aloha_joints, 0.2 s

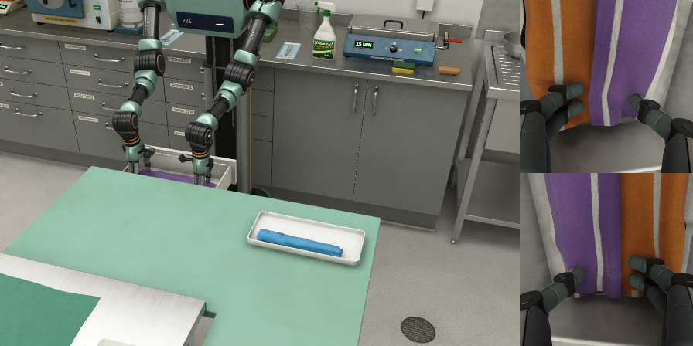R joints 34 -12 45 -2 -87 8, 541 -99 768, -14 11 -98, 99 0 -15, 50, tips 0 -34 145, 12 33 146, -12 33 147. L joints 34 -9 46 -6 -88 7, 545 143 768, -15 -1 -99, -99 0 15, 51, tips 0 35 145, 12 -33 147, -12 -33 146. Torso joints 780. Base. Camera 2038 790 1884, -80 -24 -55, -29 96 1
[0.597, -0.164, 0.796, -0.107, -1.540, 0.114, 0.40, 0.000, 0.035, 0.145, 0.012, -0.033, 0.147, -0.012, -0.033, 0.146, 0.595, -0.202, 0.783, -0.042, -1.516, 0.143, 0.40, 0.000, -0.034, 0.145, 0.012, 0.033, 0.146, -0.012, 0.033, 0.147, 0.780, 0.000, 0.000, 0.000]

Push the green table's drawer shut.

[0.586, -0.165, 0.820, -0.110, -1.538, 0.112, 0.41, 0.000, 0.035, 0.145, 0.012, -0.033, 0.147, -0.012, -0.034, 0.146, 0.586, -0.204, 0.802, -0.048, -1.510, 0.141, 0.40, 0.000, -0.034, 0.145, 0.012, 0.033, 0.146, -0.012, 0.034, 0.147, 0.779, 0.000, 0.000, 0.000]
